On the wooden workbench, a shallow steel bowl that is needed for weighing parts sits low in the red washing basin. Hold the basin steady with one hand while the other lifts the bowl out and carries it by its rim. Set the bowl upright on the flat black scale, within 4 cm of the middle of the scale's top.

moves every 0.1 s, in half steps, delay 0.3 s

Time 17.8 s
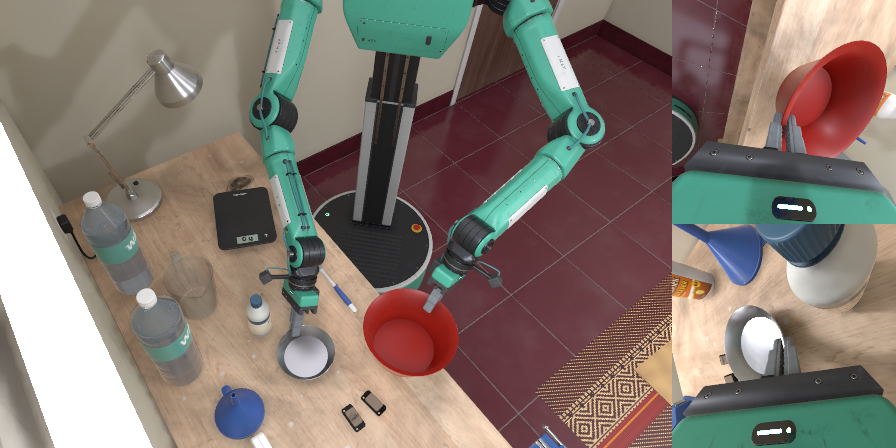C552 R481788385487582444457546577003e466711502 L564766391468588466440453436007e648694473

hold
hold
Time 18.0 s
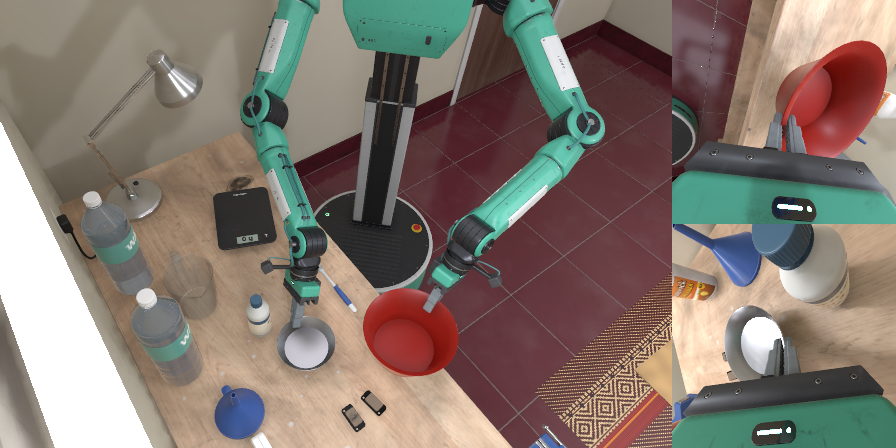C552 R482785390485581444459547578003e460713506 L564766391468588466440453436007e648694473

hold
hold
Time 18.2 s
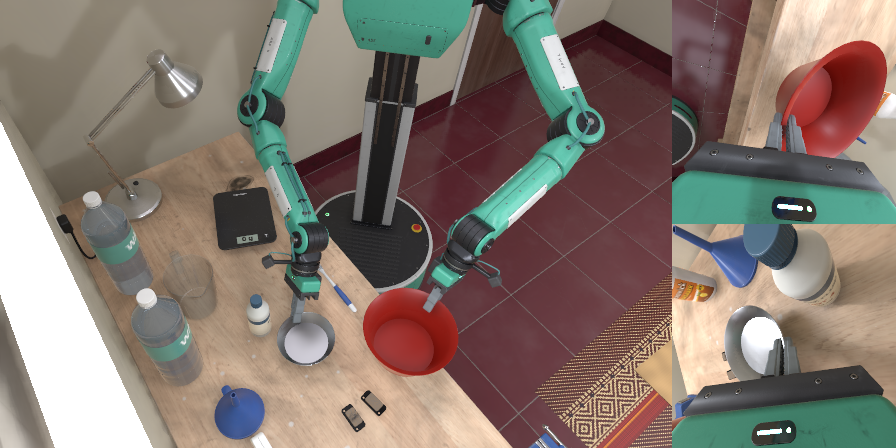C552 R482784392484581444459546579003e459714507 L564766391468588466440453436007e648694473

hold
hold
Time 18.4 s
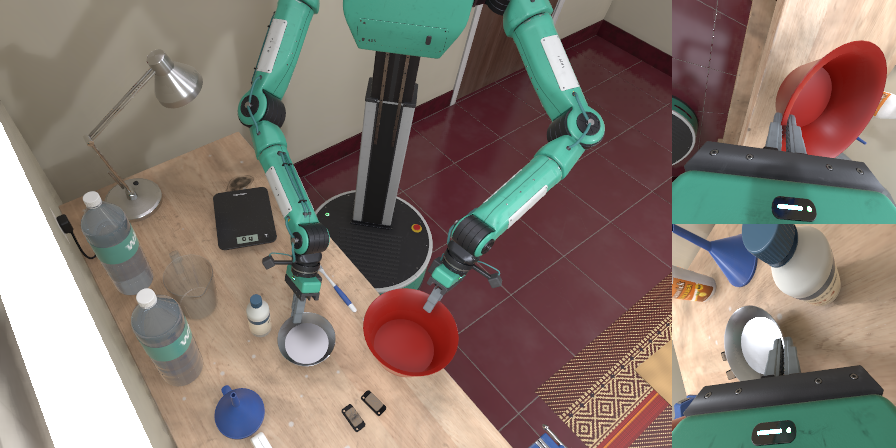C552 R482785391484581444459546579003e459714507 L564766391468588466440453436007e647694473

R500498504
hold
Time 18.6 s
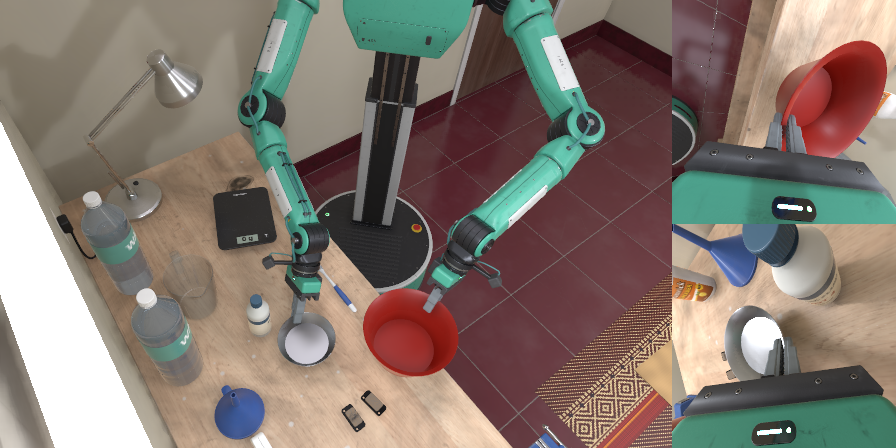C552 R482784391484581444459546579003e459714507 L564766391468588466440453436007e648694473

R500496504
hold
R503496516498502500500
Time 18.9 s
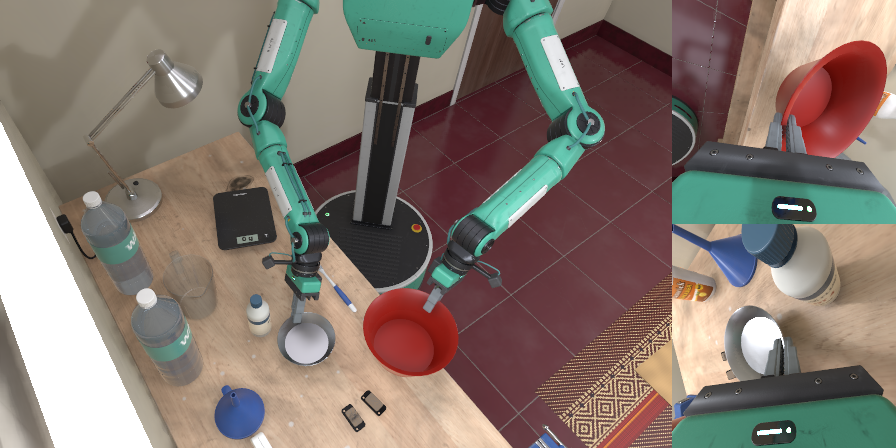C552 R482785392484581444459546579003e459714507 L564766391468588466440453436007e648694473

R508496541498508500500e482508517
R512494569500512500500
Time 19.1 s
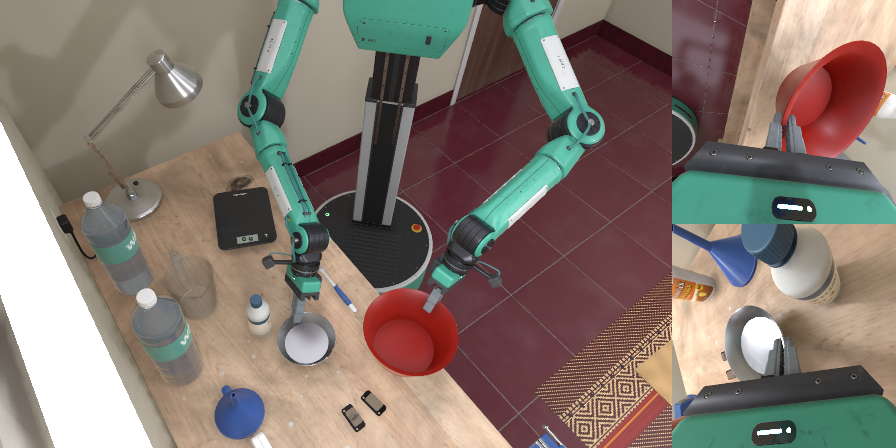C552 R482784392484581444459546579003e459714507 L564766391468588466440453436007e648694473

R516492592500516500500
R517494606500520500500
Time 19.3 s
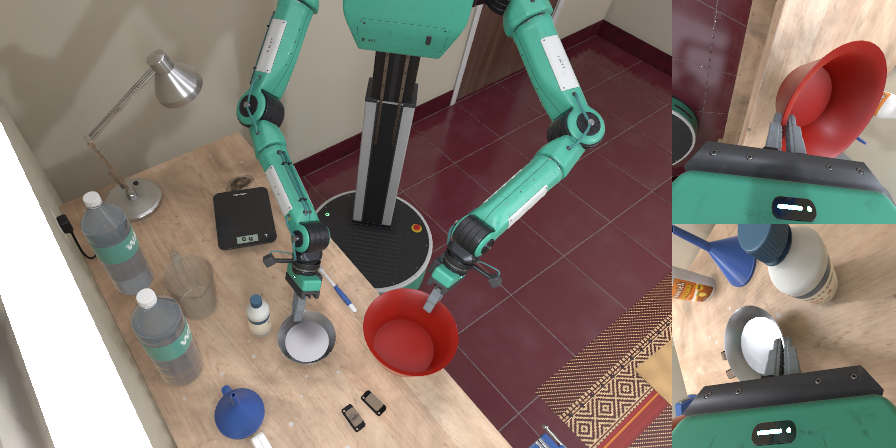C552 R483784394484581444460547579003e458714507 L564766391468588466440453436007e648694473

R515494608500520500500e471530556
R508494609500520500500e471526554
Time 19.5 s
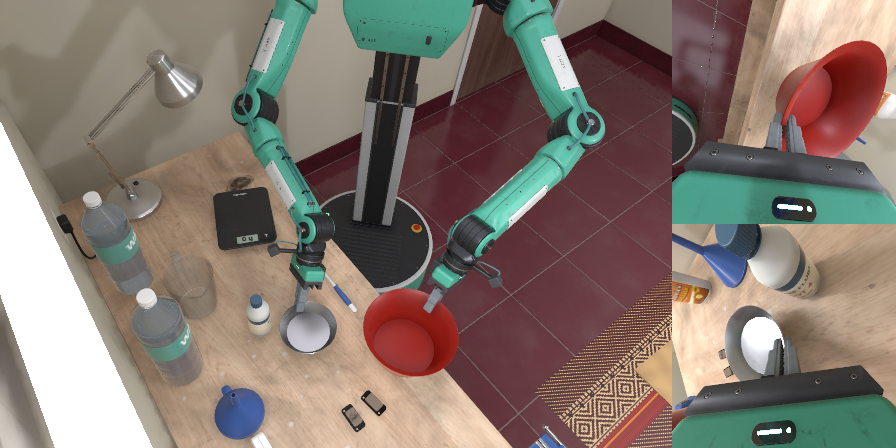C552 R484784401481581445464547581003e454716511 L564766391468588466440453436007e648694473

R500496610500522500500e471524556
R490498610500522500500e473522560
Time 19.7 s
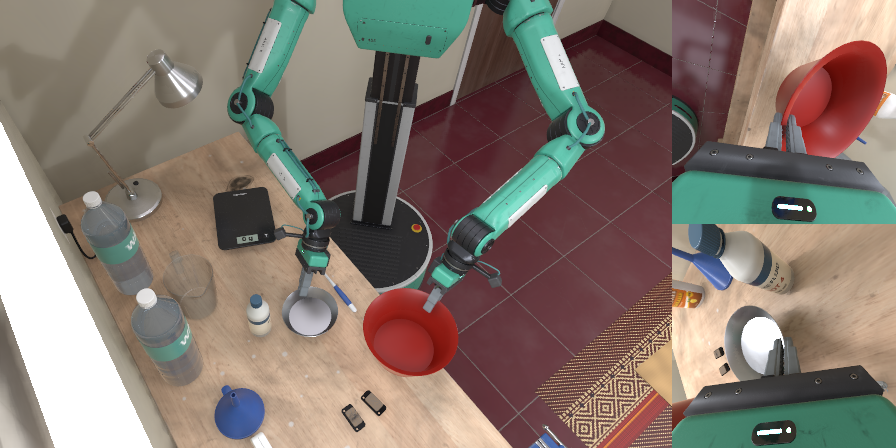C552 R486783413477581446470547583003e450720518 L564766391468588466440453436007e648694473

R482498607500522500500e471518560
R476498608500522500500e468514563
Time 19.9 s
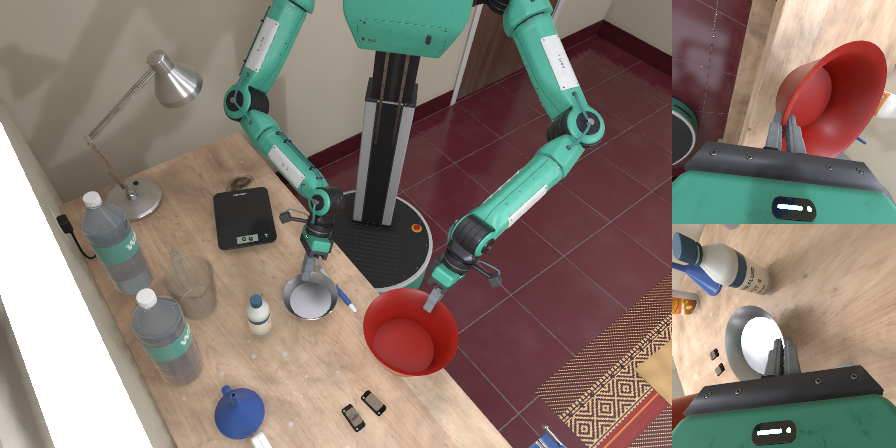C552 R487783424473581448476547585003e447723524 L564766391468588466440453436007e647694473

R468498608500522500500e468510563
R460500607500522500500e466506567
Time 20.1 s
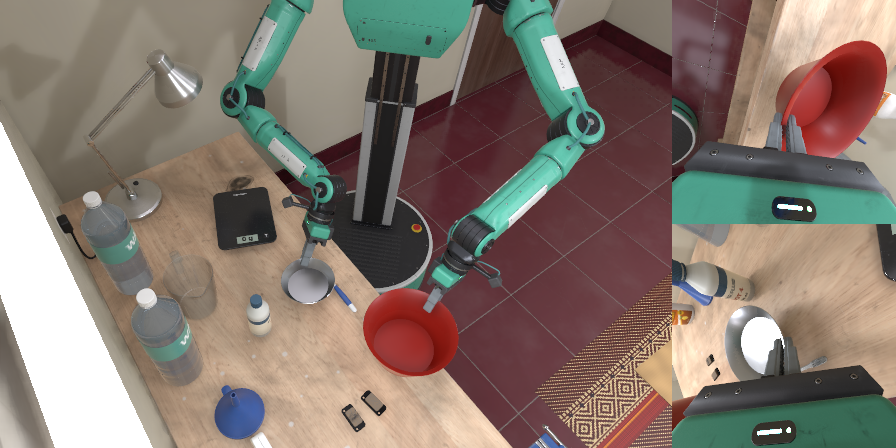C552 R486783435470581450483547587003e443725531 L564766391468588466440453436007e647694473

R455502602500522502500e464500567
R447502600500522502500e462494567
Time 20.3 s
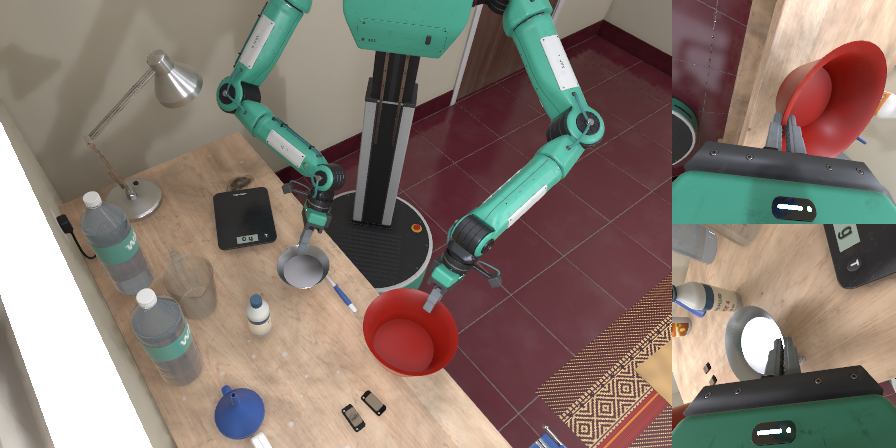C552 R483783447466581453490547588003e439727538 L564766391468588466440453436007e647694473

R441502595500520500500e458488567
R436504593500520500500e456482568
